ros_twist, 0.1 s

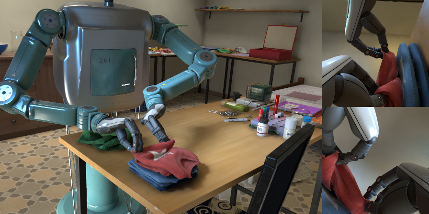R 586 -133 79, 78 11 -62, 57 29 77, 0, tips 16 40 124, 27 52 125, 4 55 125. L 571 -23 79, 78 11 -62, -44 80 -42, 0, tips 16 -42 123, 17 -58 125, 4 -57 124. Base. Camera 1288 -515 440, -80 53 -28, 54 84 4

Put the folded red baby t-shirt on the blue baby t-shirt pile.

right_twist: {linear: {x: -0.030, y: -0.010, z: -0.036}, angular: {x: -0.02, y: 0.16, z: 0.00}}
right_gripper: {position: 0.000}
right_thumb: {thumb_x: 0.000, thumb_y: 0.000, thumb_z: 0.000}
right_index: {index_x: 0.000, index_y: 0.000, index_z: 0.000}
right_middle: {middle_x: 0.000, middle_y: 0.000, middle_z: 0.000}
left_twist: {linear: {x: -0.028, y: -0.003, z: -0.035}, angular: {x: -0.02, y: 0.16, z: 0.04}}
left_gripper: {position: 0.000}
left_thumb: {thumb_x: 0.000, thumb_y: 0.000, thumb_z: 0.000}
left_index: {index_x: 0.000, index_y: 0.000, index_z: 0.000}
left_middle: {middle_x: 0.000, middle_y: 0.000, middle_z: 0.000}
cmd_vel: {linear: {x: 0.000, y: 0.000}, angular: {z: 0.00}}
